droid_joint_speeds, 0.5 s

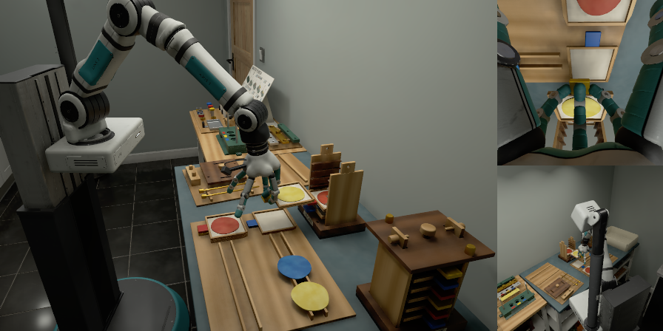R joints 20 35 96 9 41 -78, 636 -177 121, 17 5 -98, 60 79 14, 86, tips 0 -125 123, 111 -36 130, 14 16 146, 4 -6 134, -21 -9 146. Torso joints 752. Base. Camera 619 -1053 647, -4 90 -44, 100 4 -1

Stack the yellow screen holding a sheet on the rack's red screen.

[-0.03, 0.05, -0.09, -0.01, 0.03, 0.04, 0.55, 0.000, 0.000, 0.000, 0.000, 0.000, 0.000, 0.000, 0.000, 0.000, 0.000, 0.000, 0.000, 0.000, 0.000, 0.000, 0.000, 0.000, 0.000, 0.000]
